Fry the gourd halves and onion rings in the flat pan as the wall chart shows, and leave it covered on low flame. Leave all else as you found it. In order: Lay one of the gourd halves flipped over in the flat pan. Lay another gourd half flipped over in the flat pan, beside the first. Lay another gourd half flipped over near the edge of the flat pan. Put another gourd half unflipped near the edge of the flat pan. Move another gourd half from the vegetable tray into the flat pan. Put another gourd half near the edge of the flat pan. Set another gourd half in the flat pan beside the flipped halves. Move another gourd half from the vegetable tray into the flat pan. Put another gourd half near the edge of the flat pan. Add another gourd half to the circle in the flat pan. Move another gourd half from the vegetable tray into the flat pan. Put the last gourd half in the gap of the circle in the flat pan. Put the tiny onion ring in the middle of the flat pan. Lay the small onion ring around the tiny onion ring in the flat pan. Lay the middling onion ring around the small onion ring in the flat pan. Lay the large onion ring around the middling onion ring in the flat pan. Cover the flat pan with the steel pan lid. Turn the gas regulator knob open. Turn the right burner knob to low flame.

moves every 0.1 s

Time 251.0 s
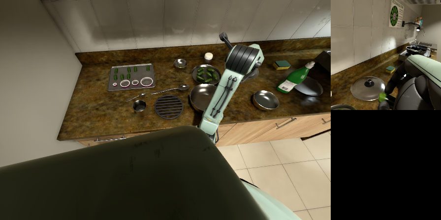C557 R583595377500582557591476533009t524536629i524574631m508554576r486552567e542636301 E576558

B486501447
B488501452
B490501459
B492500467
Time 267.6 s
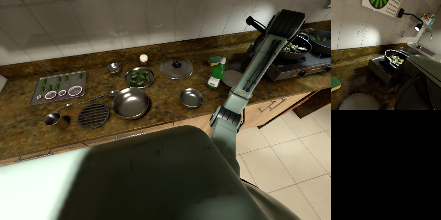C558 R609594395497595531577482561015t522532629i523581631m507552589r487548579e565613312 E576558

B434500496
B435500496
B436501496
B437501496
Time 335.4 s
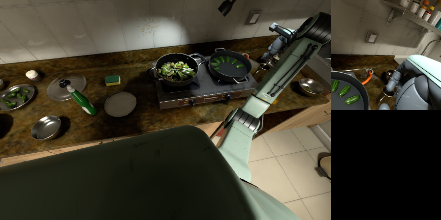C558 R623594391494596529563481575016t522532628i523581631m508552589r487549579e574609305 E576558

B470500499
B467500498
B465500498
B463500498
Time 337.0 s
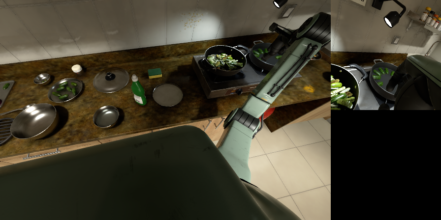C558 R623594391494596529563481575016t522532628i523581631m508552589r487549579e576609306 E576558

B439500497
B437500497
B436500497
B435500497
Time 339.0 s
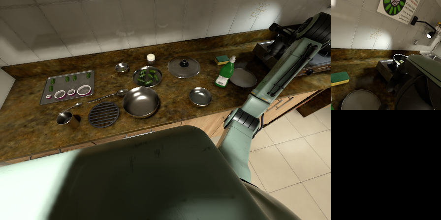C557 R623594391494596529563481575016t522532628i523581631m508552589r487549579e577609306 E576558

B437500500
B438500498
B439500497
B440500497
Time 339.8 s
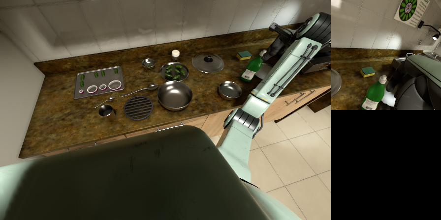C558 R623594391494596529563481575016t522532628i523581631m508552589r487549579e576609306 E576558

B448500498
B450500498
B453500498
B455500498
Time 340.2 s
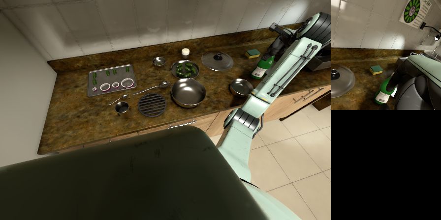C557 R623594391494596529563481575016t522532628i523581631m508552589r487549579e576609305 E576558

B456500498
B459500498
B461500498
B464500498
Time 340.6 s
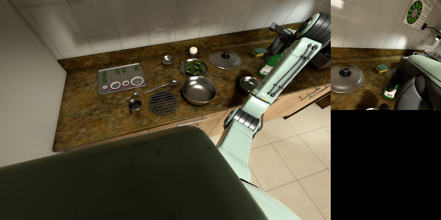C557 R623594391494596529563481575016t522532628i523581631m508552589r487549579e575609305 E576558

B466500499
B469500499
B471500499
B473500499
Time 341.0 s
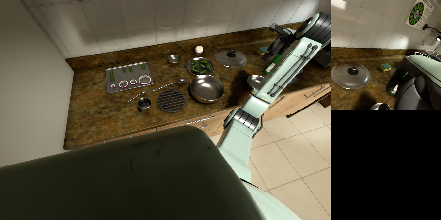C558 R623594391494596529563481575016t522532628i523581631m508552589r487549579e573609305 E576558

B476500499
B479500499
B482500499
B485500500
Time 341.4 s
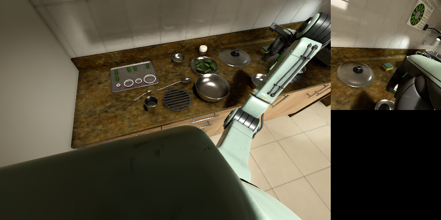C558 R623594391494596529563481575016t522532628i523581631m508552589r487549579e574609305 E576558

B488500500
B490500500
B493500500
B496500500
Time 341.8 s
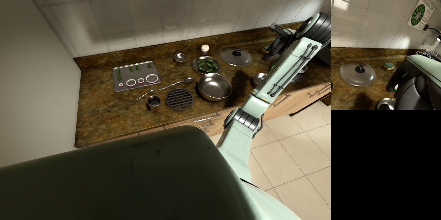C558 R623594391494596529563481575016t522532628i523581631m508552589r487549579e573609305 E576558

hold
hold
hold
hold
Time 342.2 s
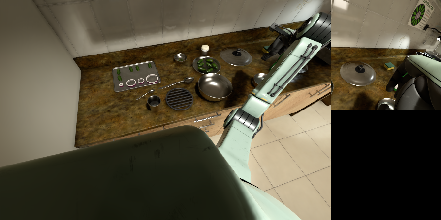C558 R623594391494596529563481575016t522532628i523581631m508552589r487549579e573609305 E576558

hold
B500500502
B501500507
B503500514
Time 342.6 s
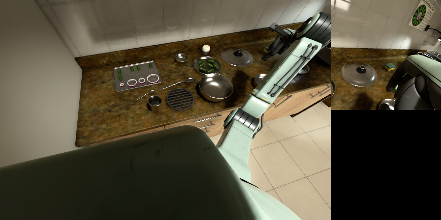C557 R623594391494596529563481575016t522532628i523581631m508552589r487549579e573609304 E576558

B505500522
R499500501 B506500529
B507500535
R499500501 B508500541
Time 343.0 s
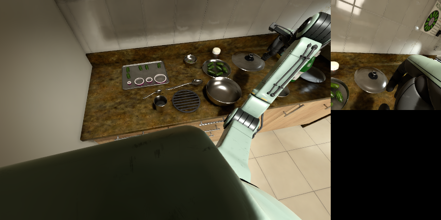C558 R623594391494596529563481575016t522532628i523581631m508552589r487549579e574609304 E576558

B509500546
B510501551
B511501556
B512501559
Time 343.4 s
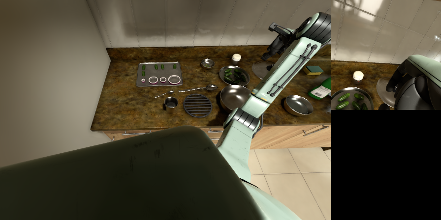C558 R623594391494596529563481575016t522532628i523581631m508552589r487549579e574609303 E576558

R499500500 B513501561
B513501564
B514501567
B514501567
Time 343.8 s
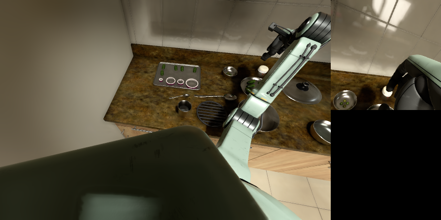C558 R623594391494596529563481575016t522532628i523581631m508552589r487549579e574609303 E576558

B514501567
R500500500 B513501567
B513501566
B513501564
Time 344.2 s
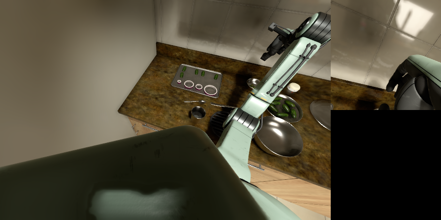C558 R623594391494596529563481575016t522532628i523581631m508552589r487549579e574609303 E576558

B513501561
B512501557
B511501553
B509501548
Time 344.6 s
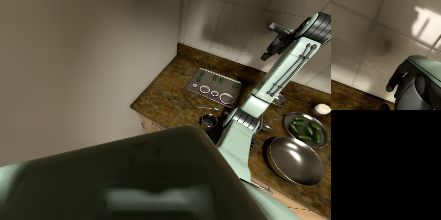C558 R623594391494596529563481575016t522532628i523581631m508552589r487549579e573609305 E576558

B508501543
R500499499 B508501538
B507501531
B505500524
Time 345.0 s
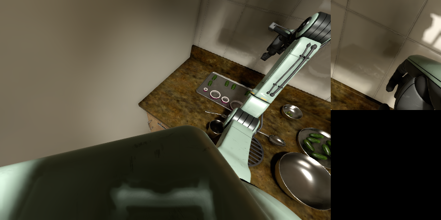C558 R623594391494596529563481575016t522532628i523581631m508552589r487549579e573609304 E576558

R501500499 B503500518
B502500512
R501499499
R501500499
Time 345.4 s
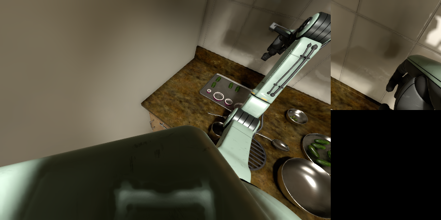C558 R623594391494596529563481575016t522532628i523581631m508552589r487549579e573609305 E576558

hold
hold
hold
R489514506498511502500
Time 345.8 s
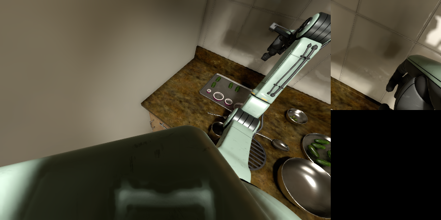C557 R623595391495596529565482574016t522532628i523581631m508552589r487549579e573609305 E576558

R479528511496521504500
R472534514495525504500
R471534513495527503500
R472536511495527503500
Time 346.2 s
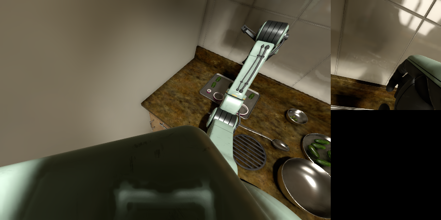C558 R612610396498597524589491545016t522532628i523581631m508552589r487549579e559616310 E576558

R472536509496527503500
R471537509497527503500
R470539508497527503500
R470539506497527502500
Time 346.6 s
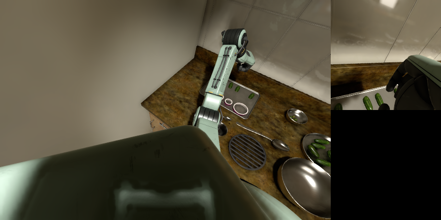C558 R599626400502598520600497505016t522532628i523581631m508552589r487549579e545619315 E576558

R470538504497527502500
R469538503497527502500
R470538503497527503500
R472536504498525502500
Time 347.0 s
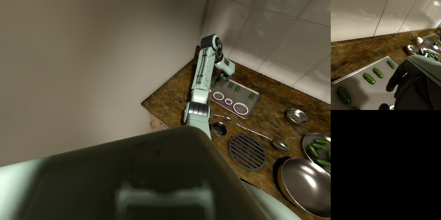C558 R586643401506599514594499465016t522532628i523581631m508552589r487549579e535617320 E576558

R477530503499521502500
R486518501499512501500
hold
hold
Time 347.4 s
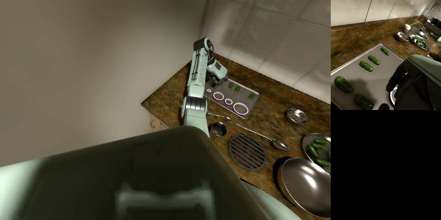C558 R581650401507599512587499451016t522532628i523581631m508552589r487549579e531612323 E576558

hold
hold
hold
R506516508505499498500
R512531516509497497500
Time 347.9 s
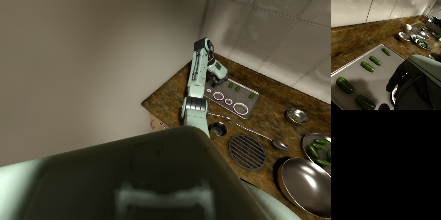C557 R583652403508599515588500452016t522532628i523581631m508552589r487549579e532613323 E576558

R511533514508497497500
R507526509506498498500
R503520504
R502514501501500499500
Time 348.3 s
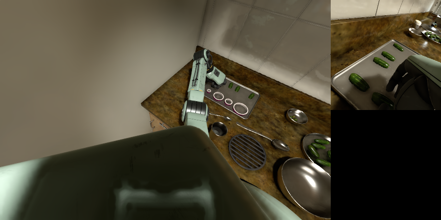C558 R586664408510597523589501455016t522532628i523581631m508552589r487549579e532616321 E576558

R506508498
R509504496
R510502494
R510500496
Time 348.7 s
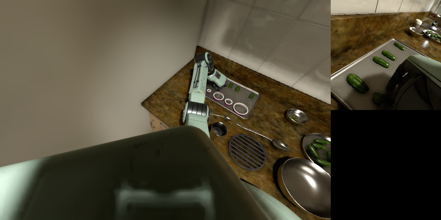C558 R589667406511597523589501454016t522532628i523581631m508552589r487549579e534617320 E576558

R507499502
R503500508
R501503507
R500505502
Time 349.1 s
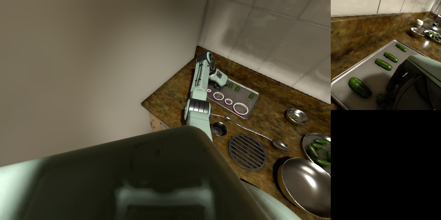C558 R591667408511597523589501454016t522532628i523581631m508552589r487549579e535614322 E576558

hold
R499503499
hold
hold
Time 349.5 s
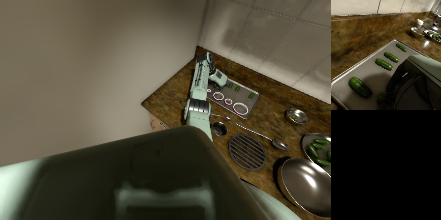C557 R591667409511597524589501454015t522532628i523580630m508552589r487549579e535614322 E576558

hold
Rt501500501
hold
Ri500501501
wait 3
Ri499502501
Rt499499501
Rt499500501i499501501
Rt499504500i500496500
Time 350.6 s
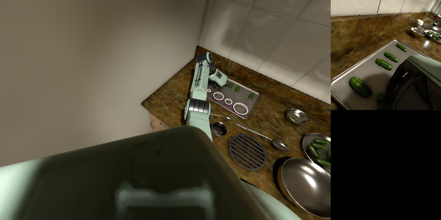C557 R591667409511597524589501454015t523533629i523580630m508552589r487549579e535614322 E576558

Ri501495500
Rt500504500
Ri501495500
Rt500498500i500499500
Rt500502498i500496498m500500498r500500498
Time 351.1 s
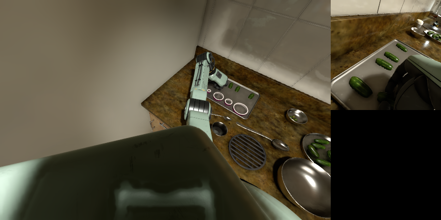C557 R591667409511597524589501454009t522536629i524576631m508552589r487549579e535614322 E576558

Rt501506497i501493496m500499496r500500496
Rt501509497i502492496
R500499500m500500496r500500497
R500493500t500509497i501490497m500500496r500500497
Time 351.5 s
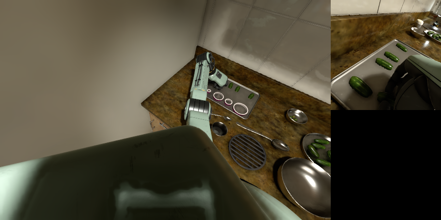C557 R591667408511597523589501454008t523536628i525575630m508552585r487549575e535614322 E576558

R500484500t500508497i500492497m500500496r500500497
R500477499t500505498i500495498m500500496r500501497
R497470497500497499500t500504498i501496498m500500496r500501497
R494464494500494498500m500500496r500501497
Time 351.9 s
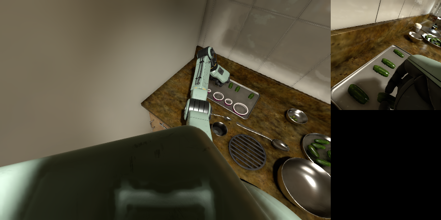C558 R591658408511596524590500456008t522536629i524575630m508552580r487550571e534615321 E576558

R490466491499491496500t500505498m500501497r500501497
R487472488499488495500t500506498i501494498
R484475486499486494500t501507497i501493497m500502499r500501498
R483474484499485493500t501508496i501492496m500501499r500501499
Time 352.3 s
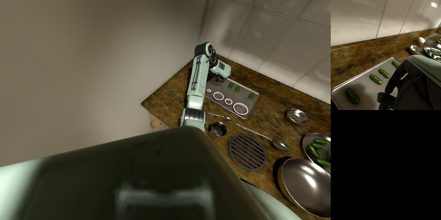C558 R585644403514596525596494472009t522536629i524575631m508553577r487551568e530624315 E576558

R482473482499483493500t501509496i501491496
R481472481499483493500t501510495i502490495
R481472481499483493500
R482472481499483493500t501511495i502489495
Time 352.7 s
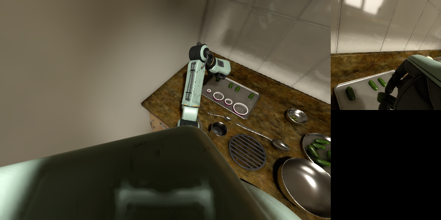C558 R577632395517594528598483497009t523536629i524574631m508554576r487551568e526634307 E576558

R482473481499483492500
R481473481499483492500
R481472480499482493500
R482472480499482493500
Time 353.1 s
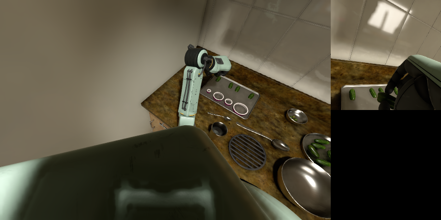C558 R569619387520592532593472523009t523536629i524574631m508554576r487551568e523640301 E576558

R482473481499483493500
R481473481500483493500
R481473481500483493500
R482472480500483493500
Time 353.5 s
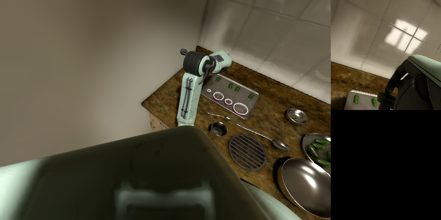C558 R561607378522590538580462546009t523536629i524574631m508554576r487551568e522643298 E576558

R482472480499483493500
R483474481499484493500
R485477484500486494500
R491486491500491497500
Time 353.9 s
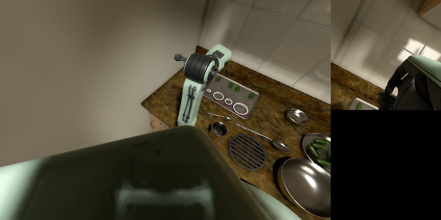C558 R554595370522588543562454563009t523536629i524574631m508554576r487551568e522642299 E576558

R497496497
Rt500509497i501491496
Rt500506498i501494497r500501499
Rt500505498i501495498
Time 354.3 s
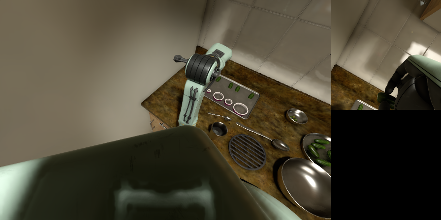C558 R553594370521588543560454565009t522536629i524574631m508554576r487552567e523641299 E576558

B499500496
B499500490
B498500482
B496500475
